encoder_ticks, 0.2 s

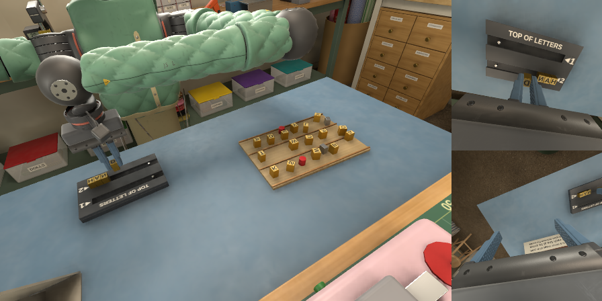R joints 114 67 -84 111 -71 112 -131, 633 -410 273, 0 0 -100, 0 100 0, 110. L joints 98 21 -88 110 99 -92 -83, 633 -100 67, -1 0 -100, 13 -99 0, 14. Torso joints 455. Camera 1120 36 442, -72 22 -66, 36 93 -8
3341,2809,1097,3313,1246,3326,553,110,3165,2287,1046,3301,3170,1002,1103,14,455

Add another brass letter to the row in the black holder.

3341,2809,1097,3313,1246,3325,553,110,3162,2282,1045,3300,3167,1003,1100,8,455
